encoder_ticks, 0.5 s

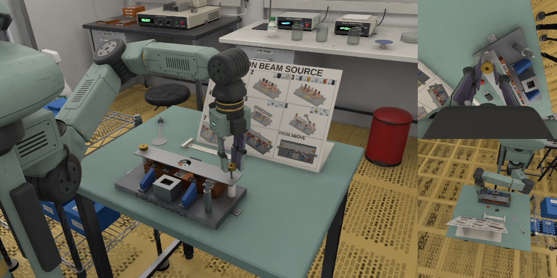R joints -19 114 76 112 62 93 -157, 531 -286 121, 0 0 -100, -87 50 0, 24. Torso joints 617. Base. Camera -97 -651 595, 72 49 -49, 54 -84 -5
1831,3347,2909,3327,2759,3107,261,24,617,0,0,2048

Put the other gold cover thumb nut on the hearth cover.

1831,3344,2915,3334,2764,3101,259,19,617,0,0,2048
